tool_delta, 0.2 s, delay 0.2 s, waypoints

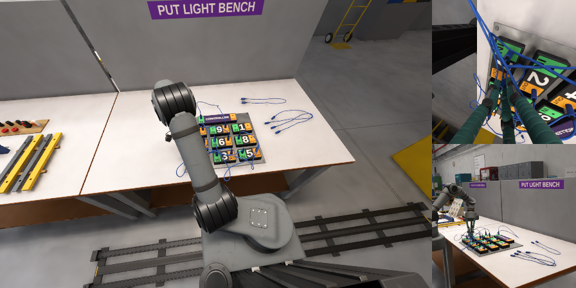R -69 647 414, 41 90 -17, -83 44 34, 16. Base. Head -8 55. Camera 714, 0 82 57, 100 0 0

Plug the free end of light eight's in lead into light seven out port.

R494508498499500500490 B500499500 E499500
